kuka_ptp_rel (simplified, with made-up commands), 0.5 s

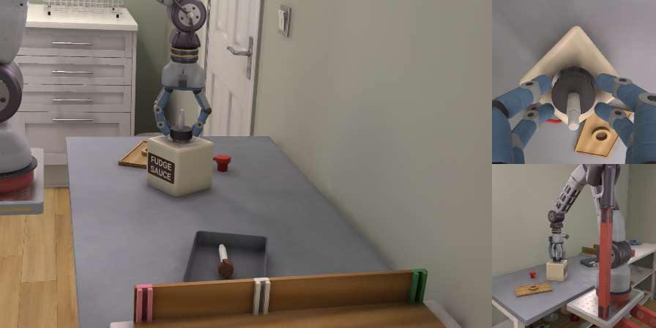R joints 0 9 127 0 43 -170, 708 -1 141, 0 0 -100, -98 18 0, 47, tips 19 -32 147, 18 32 147, -18 32 147, -18 -32 147. Torso joints 306. Camera 424 -1521 600, 26 91 -33, 96 -25 7

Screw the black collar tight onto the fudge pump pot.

PTP_REL {A1 0.01, A2 0.30, A3 0.10, A4 -0.01, A5 -0.43, A6 0.18}
GRIP(15.5)
SET_thumb({thumb_x 0.0, thumb_y 24.6, thumb_z -7.1})
SET_index({index_x 0.0, index_y -30.6, index_z -11.1})
SET_middle({middle_x 0.0, middle_y -30.0, middle_z -10.3})
SET_ring({ring_x 0.0, ring_y 31.6, ring_z -11.1})
